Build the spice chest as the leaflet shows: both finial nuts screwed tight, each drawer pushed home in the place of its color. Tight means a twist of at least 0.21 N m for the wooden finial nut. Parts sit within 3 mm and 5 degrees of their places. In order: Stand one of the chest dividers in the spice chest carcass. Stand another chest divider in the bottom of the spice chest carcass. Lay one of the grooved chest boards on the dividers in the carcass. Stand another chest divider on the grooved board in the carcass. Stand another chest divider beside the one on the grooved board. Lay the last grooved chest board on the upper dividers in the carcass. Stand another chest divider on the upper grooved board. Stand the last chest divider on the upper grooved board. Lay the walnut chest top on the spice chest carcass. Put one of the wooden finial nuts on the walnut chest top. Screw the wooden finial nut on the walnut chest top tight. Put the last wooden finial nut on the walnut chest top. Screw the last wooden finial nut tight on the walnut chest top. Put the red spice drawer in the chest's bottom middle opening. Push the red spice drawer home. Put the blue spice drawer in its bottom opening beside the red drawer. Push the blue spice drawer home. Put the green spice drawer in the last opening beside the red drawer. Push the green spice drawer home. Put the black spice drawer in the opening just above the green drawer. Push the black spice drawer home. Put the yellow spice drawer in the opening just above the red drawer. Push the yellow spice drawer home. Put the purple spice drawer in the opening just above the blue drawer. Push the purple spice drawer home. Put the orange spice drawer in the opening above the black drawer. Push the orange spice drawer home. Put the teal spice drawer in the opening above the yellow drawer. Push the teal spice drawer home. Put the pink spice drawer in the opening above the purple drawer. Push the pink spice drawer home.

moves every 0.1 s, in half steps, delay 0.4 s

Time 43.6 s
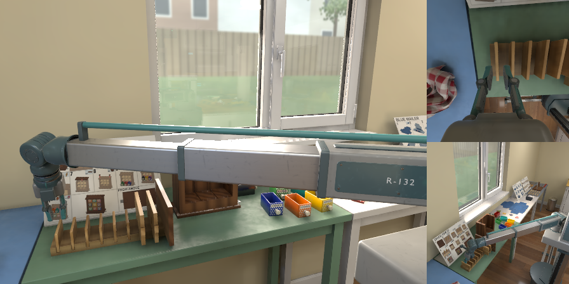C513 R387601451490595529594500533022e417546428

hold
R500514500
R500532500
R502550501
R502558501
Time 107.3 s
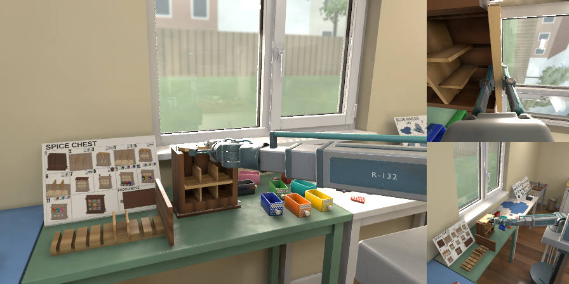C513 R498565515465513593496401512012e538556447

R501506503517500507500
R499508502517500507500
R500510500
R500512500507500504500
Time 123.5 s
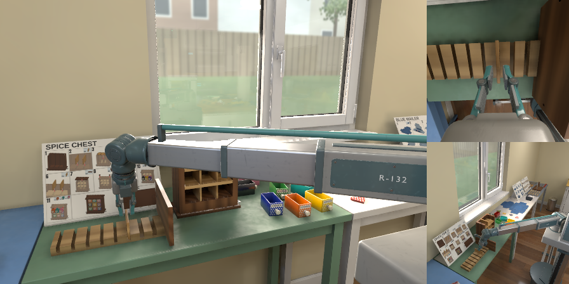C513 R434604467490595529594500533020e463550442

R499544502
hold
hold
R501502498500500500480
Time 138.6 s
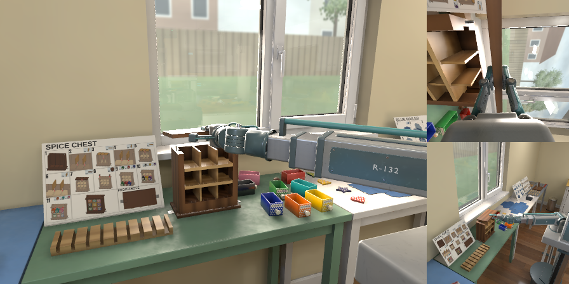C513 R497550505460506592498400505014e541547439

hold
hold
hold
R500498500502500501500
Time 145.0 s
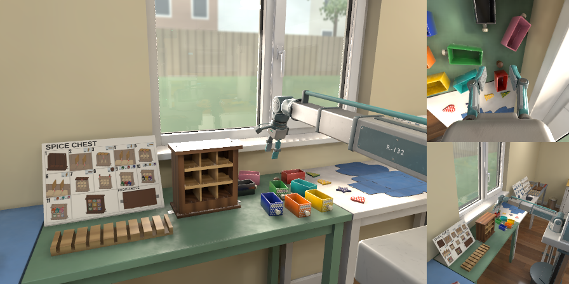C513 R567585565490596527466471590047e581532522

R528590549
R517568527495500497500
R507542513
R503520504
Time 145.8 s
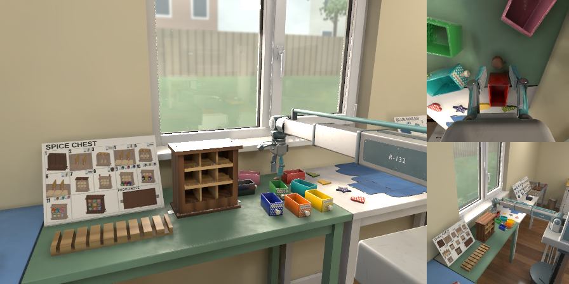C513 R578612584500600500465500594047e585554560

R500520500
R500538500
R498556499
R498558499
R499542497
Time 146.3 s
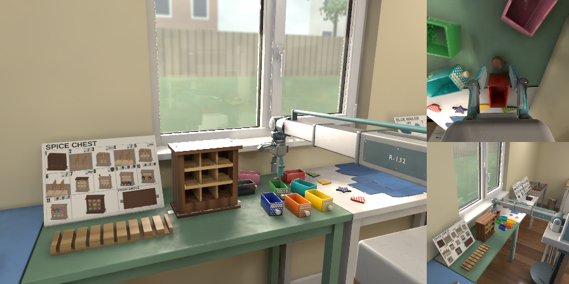C513 R578613584500600500465500594047e585555560

hold
R500508500
R500502500500500500460
R500502500500500500460
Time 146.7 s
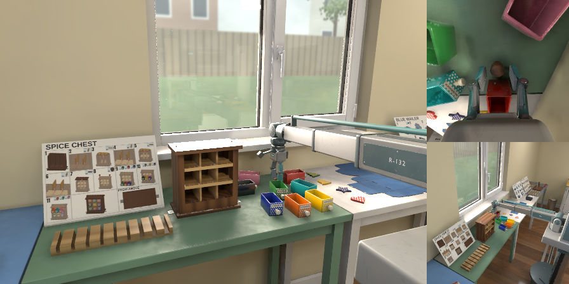C513 R578621584500600500465500594047e584561560

R500500500500500500460
R500500500500500500460
R500500500500500500465
hold
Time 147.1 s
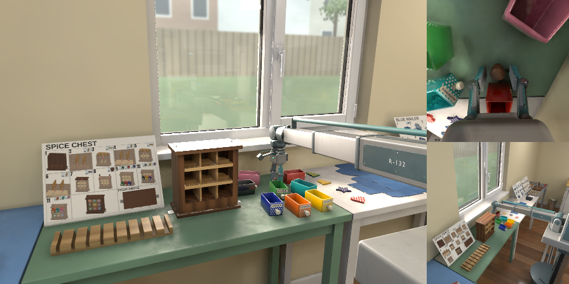C513 R578623584500600500465500594047e584564560

hold
hold
R498474499
R497448496500502500500
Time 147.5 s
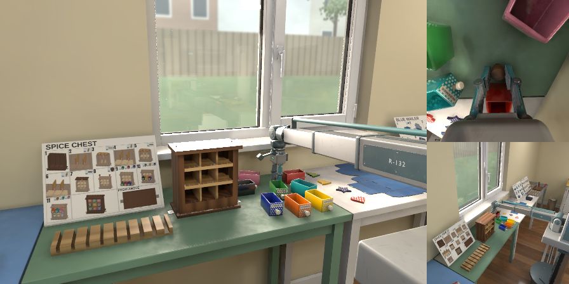C513 R578623584500600500465500594028e584564560

R485414485500508500500
R471394473500518500500
R455384460500534500500
R445382450500548500500
R439386445500558500500
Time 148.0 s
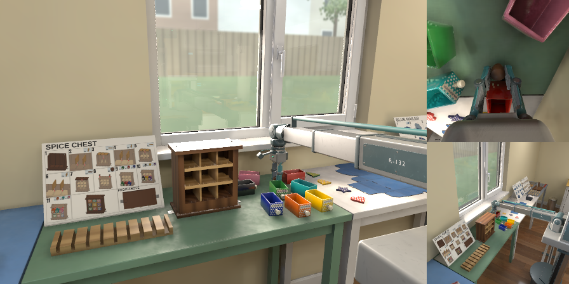C513 R578620584500600500465500594028e584561560

R434390440498562499500
R432392437498564499500
R430392436500564500500
R431394434499564502500
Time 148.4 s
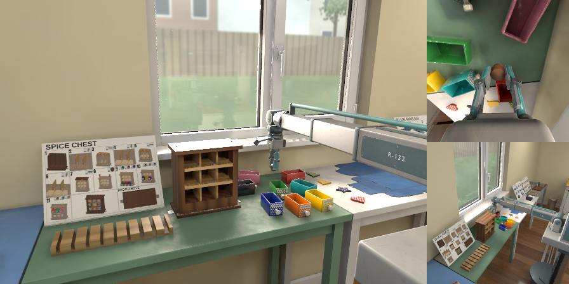C513 R572602579500600501480499598028e579545554

R429394433499564502500
R429398433499564502500
R426400431500564500500
R427402429500564500500
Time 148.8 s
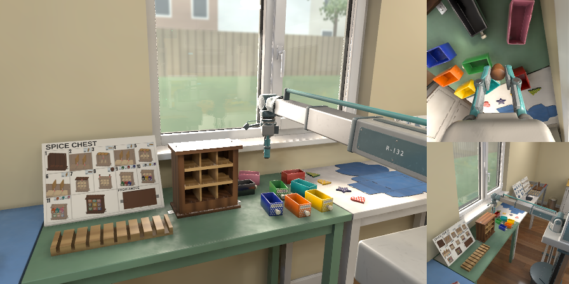C513 R561584569501600500516500599028e570529545

R423402427500564500500
R420408424499566502500
R417416422499564502500
R415434421499560502500
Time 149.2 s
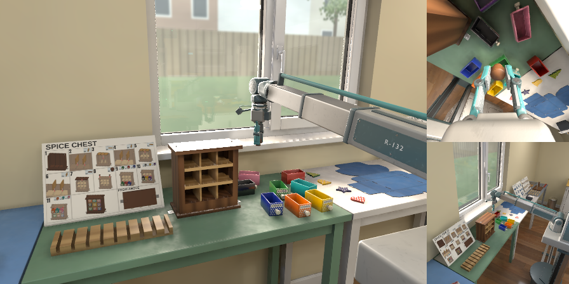C513 R549567558500600500549500587028e560515535

R415456421498552499500
R423486432498538499500
R436516446498524499500
R457538466499512502500
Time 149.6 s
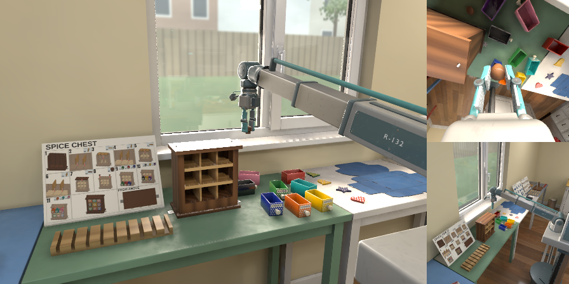C513 R537552546500600501577500564028e549501524

R476548481
R491540491
R497526496
hold
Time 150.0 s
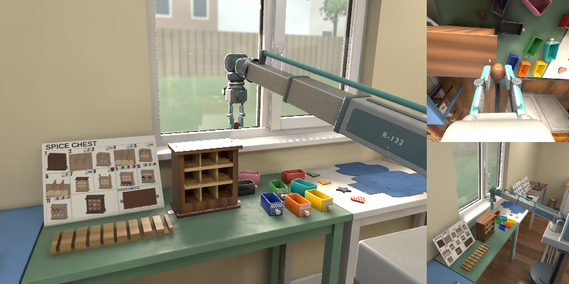C513 R524547534501600500590499543028e537497514

hold
hold
hold
hold
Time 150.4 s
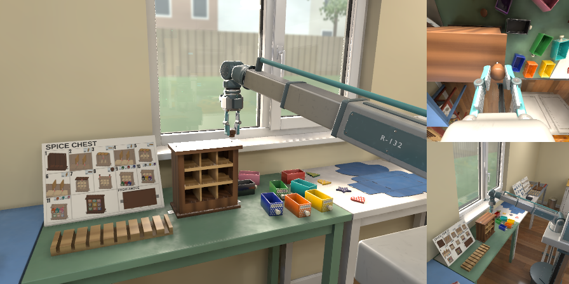C513 R521554531500600500591500541028e535503512

R498506499
R499512497501502498500
R499516497
R499514497
R500512500500500500500
R500510500
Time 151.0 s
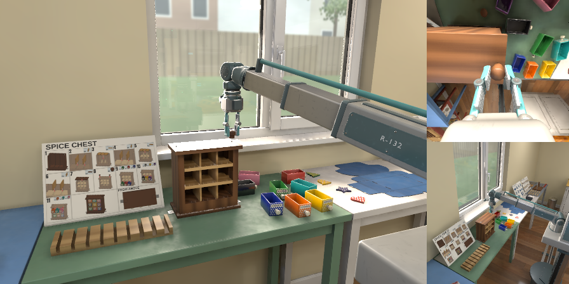C513 R521555531500600500591500541028e535504512

R500508500
hold
hold
R500502500500548500500
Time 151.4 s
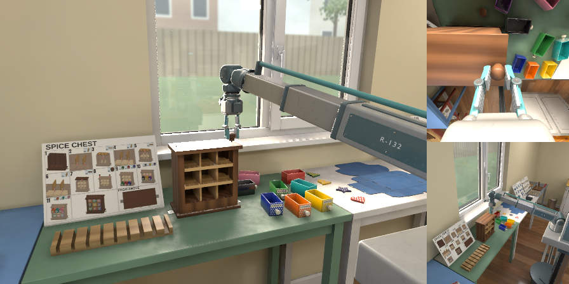C513 R521557531500600500592500540028e535506511

R500502500500598500500
R500502500500638500500
R500502500500652500500
R500502500500656500500
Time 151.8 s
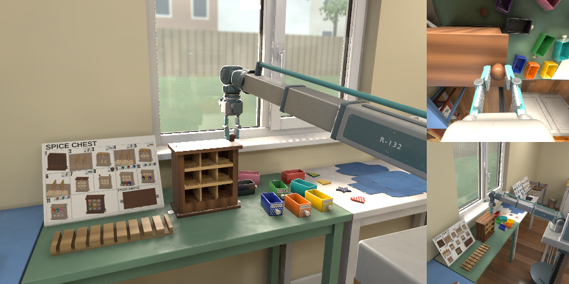C513 R521558531500600500592500540028e535507511

R500502500500658500500
R500502500502658501500
R500502500502658501500
R500502500500656500500
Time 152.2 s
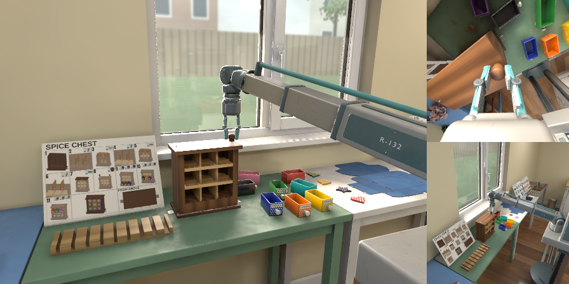C513 R520558531500600500595500469028e535507511

R501502498500656500500
R501502498500656500500
R501502498500652500500
R501502498501620498500
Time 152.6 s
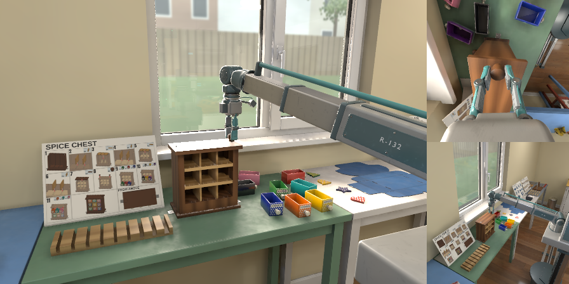C513 R520558531500600500537500407028e535507512

R501502498501582498500
R501502498501542498500
hold
hold
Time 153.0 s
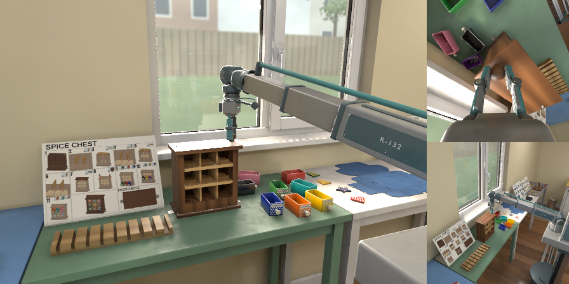C513 R520558531500600500454500411028e535507512

R501502498500502500500
hold
hold
hold
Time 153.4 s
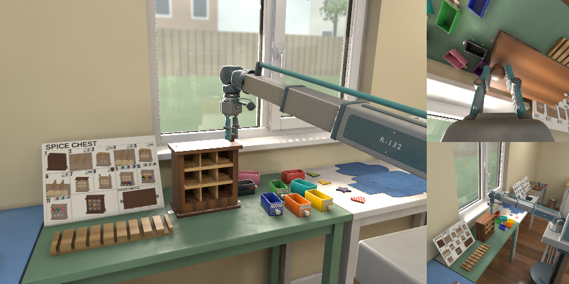C513 R520558531500600500432500426028e535507512

R501502498501498498510
R501502498501498498508
hold
hold
R500500500500474500500
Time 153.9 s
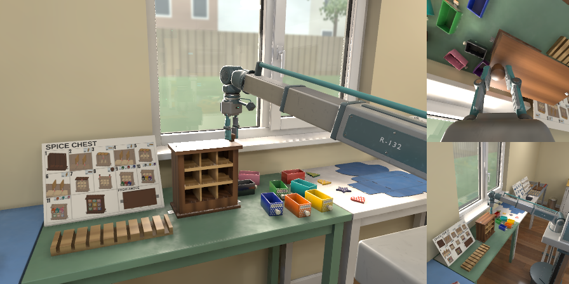C513 R520558531500600500431500427028e535507512

R500500500500426500500
R500500500500380500500
R500500500500354500500
R500500500500344500500
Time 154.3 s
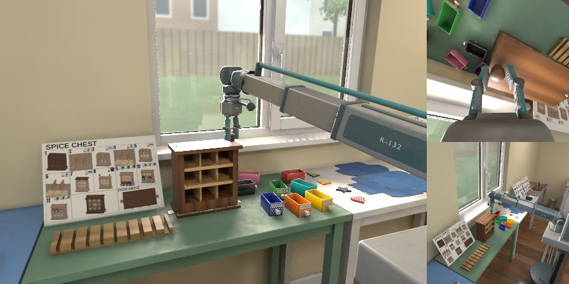C513 R521558531501600500432501427036e535507511

R500500500498342499500
R500500500498340499500
R500500500498342499500
R500500500500340500500
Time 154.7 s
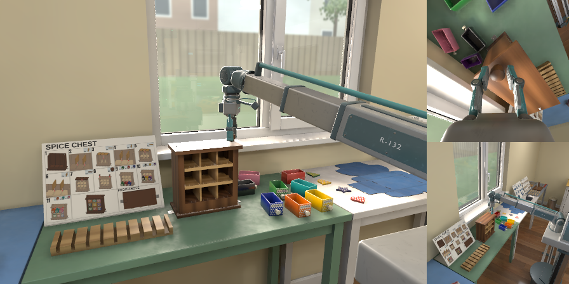C513 R521558531500600500478501403036e535507511

R500500500500340500500
R500500500500340500500
R500500500498342499500
R500500500498342499500
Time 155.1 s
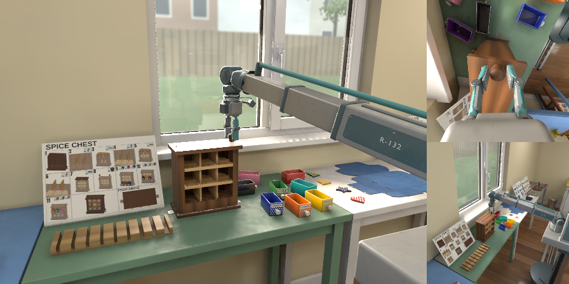C513 R521558531500600500561500421036e535507511

R500500500498340499500
R500500500500340500500
R500500500500340500500
R500500500500340500500
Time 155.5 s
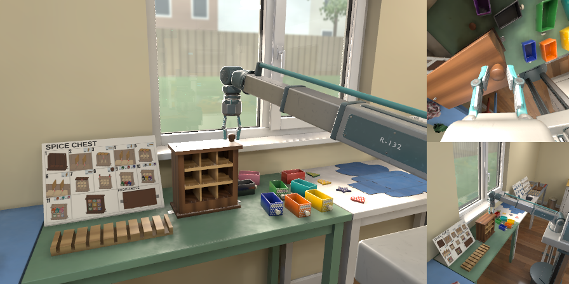C513 R521558531500600500600500498036e535507511

R500500500500340500500
R500500500500340500500
R500500500500342500500
R500500500500342500500
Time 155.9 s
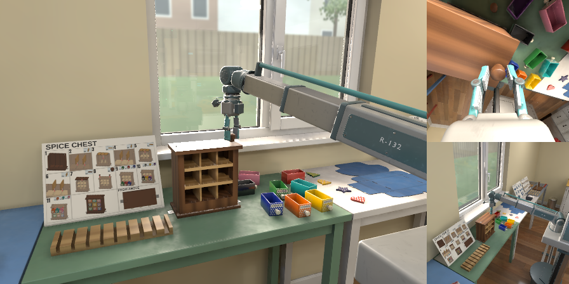C513 R521558531500600500564500577036e535507511

R500500500500342500500
R500500500500340500500
R500500500500340500500
R500500500500340500500
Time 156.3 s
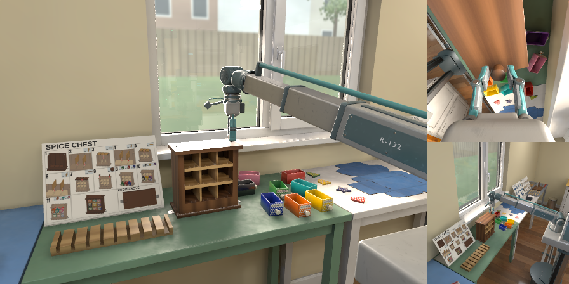C513 R521558531500600500480500598036e535507511

R500500500500340500500
R500500500500362500482
R500500500500398500500
R500500500500440500500
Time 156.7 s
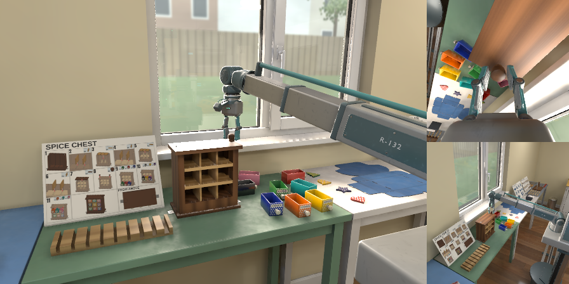C513 R521558531500600500412500547036e535507511

R500500500500470500500
R500500500500514500500
R500500500500570500500
R500500500500620500500
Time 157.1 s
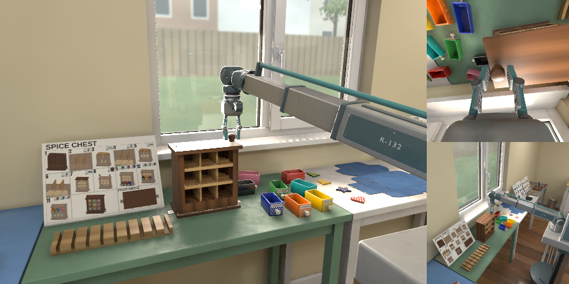C513 R521558531500600500405500470036e535507511

R500500500500648500500
R500500500500656500500
R500500500500658500500
R500500500500658500500
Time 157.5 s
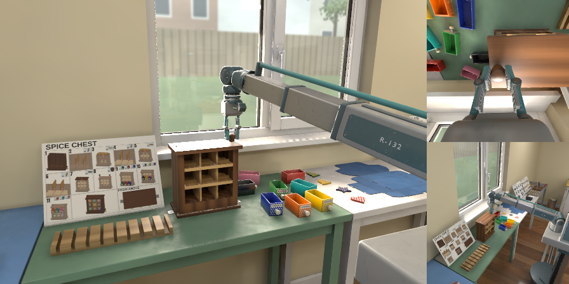C513 R521558531500600500405500469028e535507511

R500500500500660500500
R500500500500660500500
R500500500500660500500
R500500500500660500500
